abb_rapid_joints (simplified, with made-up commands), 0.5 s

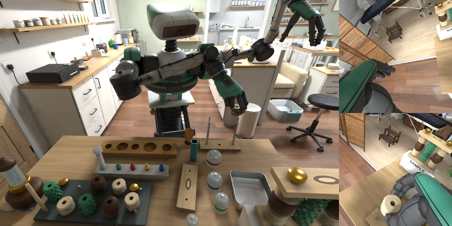R joints 98 6 -75 100 59 -83 87, 432 188 213, -7 32 -95, 98 19 -1, 36, tips 15 21 124, 24 72 125, 6 72 125, -10 42 56, -22 42 51. L joints 160 84 -92 103 88 -116 30, 342 448 431, 0 0 -100, -95 -30 0, 96, tips 15 12 123, 21 -106 124, 4 -106 125, -13 -107 122, -28 -104 102. Torso joints 238. Base. Camera 949 -157 530, -85 13 -51, 17 99 -2
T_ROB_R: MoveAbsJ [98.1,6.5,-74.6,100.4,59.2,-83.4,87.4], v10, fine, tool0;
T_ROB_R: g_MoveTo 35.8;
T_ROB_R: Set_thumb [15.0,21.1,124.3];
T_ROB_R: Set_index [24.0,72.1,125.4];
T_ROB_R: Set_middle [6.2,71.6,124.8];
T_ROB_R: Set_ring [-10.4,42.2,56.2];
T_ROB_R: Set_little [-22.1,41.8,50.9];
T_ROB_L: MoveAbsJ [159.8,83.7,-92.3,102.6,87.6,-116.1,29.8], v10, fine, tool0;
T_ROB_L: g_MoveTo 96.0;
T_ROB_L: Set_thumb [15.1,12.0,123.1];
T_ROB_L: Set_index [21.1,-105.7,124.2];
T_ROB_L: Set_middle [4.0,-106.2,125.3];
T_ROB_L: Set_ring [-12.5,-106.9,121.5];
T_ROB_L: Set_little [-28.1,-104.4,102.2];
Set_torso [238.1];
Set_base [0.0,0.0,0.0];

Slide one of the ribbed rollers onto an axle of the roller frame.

T_ROB_R: MoveAbsJ [97.9,4.0,-76.4,97.3,58.1,-81.2,88.0], v50, fine, tool0;
T_ROB_R: g_MoveTo 20.9;
T_ROB_R: Set_thumb [17.1,46.3,117.1];
T_ROB_R: Set_index [21.8,58.8,122.4];
T_ROB_R: Set_middle [5.9,59.3,120.9];
T_ROB_R: Set_ring [-10.6,42.4,56.0];
T_ROB_R: Set_little [-21.5,41.4,51.2];
Set_base [0.1,0.1,0.0];
